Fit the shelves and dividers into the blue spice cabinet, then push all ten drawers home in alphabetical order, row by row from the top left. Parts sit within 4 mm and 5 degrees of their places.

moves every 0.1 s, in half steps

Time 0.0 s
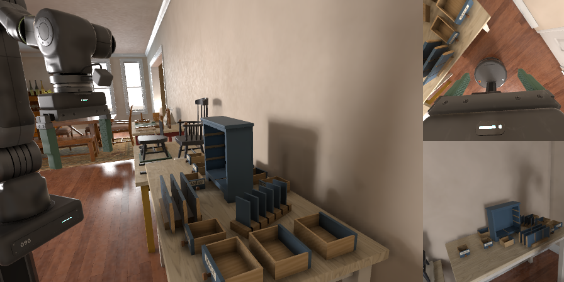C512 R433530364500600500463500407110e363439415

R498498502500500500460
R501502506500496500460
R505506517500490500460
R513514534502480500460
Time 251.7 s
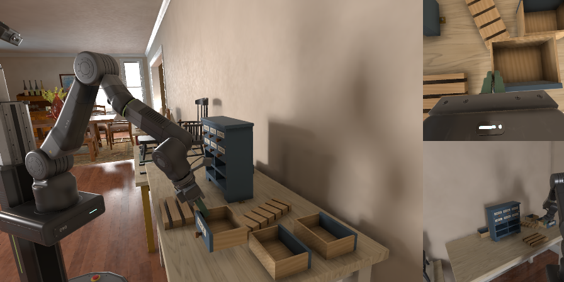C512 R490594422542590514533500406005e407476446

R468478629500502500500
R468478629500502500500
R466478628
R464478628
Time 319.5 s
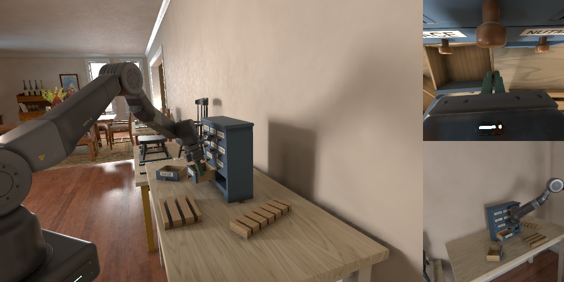C512 R483595508523597510539500408005e429487437

R485498492
R472498487
R472498487
R481498491
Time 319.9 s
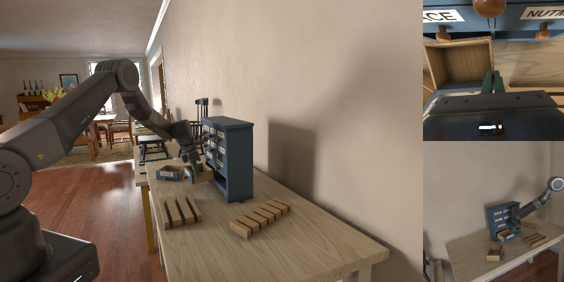C512 R479595506523597509539500408005e426484436

R491498495
hold
hold
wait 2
R500496500502500502500
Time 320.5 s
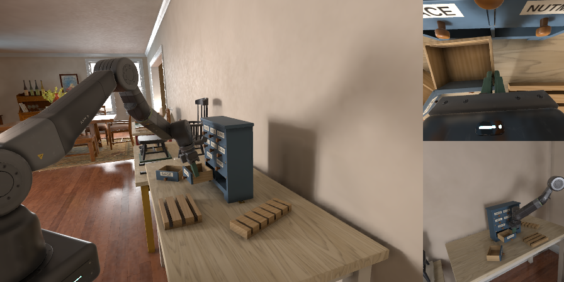C512 R477595506523597509539500408005e426484436

R500494502501500504500
R500492502501498504500
R500494500501498504500
hold
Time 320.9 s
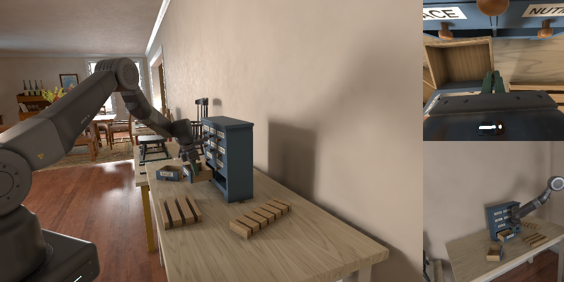C512 R477594507520598510540501408005e427484436

hold
hold
R502498500
R506498501
R508498501
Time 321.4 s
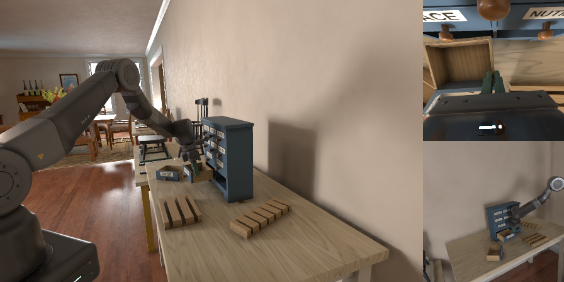C512 R478594507520598510540501408005e427484436

R508496501
R508496501
R510498502
R510498500
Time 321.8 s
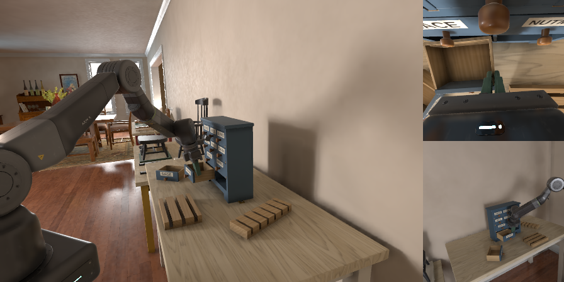C512 R480594508520598510540501408005e428485436

R510498498
R509498497
R508498499
R510498502
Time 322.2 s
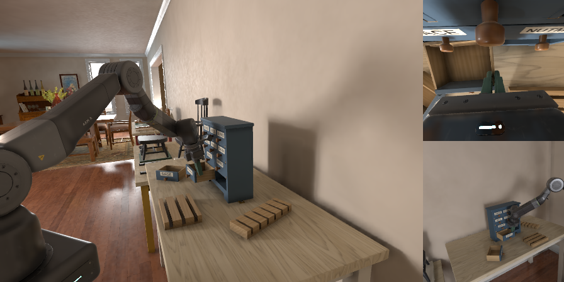C512 R482594508520598510540501408005e429486436

R510498502
R508498501
hold
R502498498
hold
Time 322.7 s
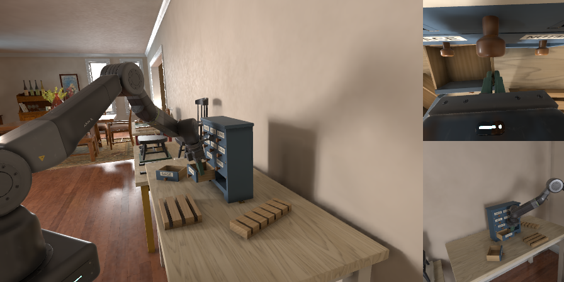C512 R484594509520598510540501408005e430487437

hold
R504498501500504500500
R507498505500506500500
R513500510503508496500
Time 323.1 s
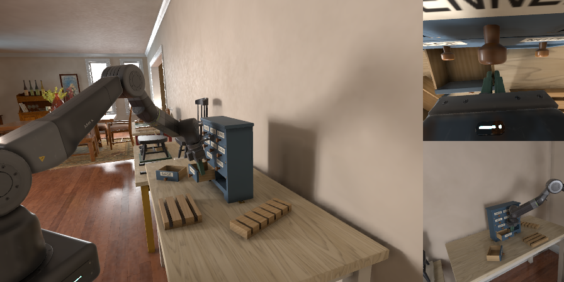C512 R484594509520598509538501407005e430489437

R518502513505510493500
R517502509503508492500
R514498504
R508498501
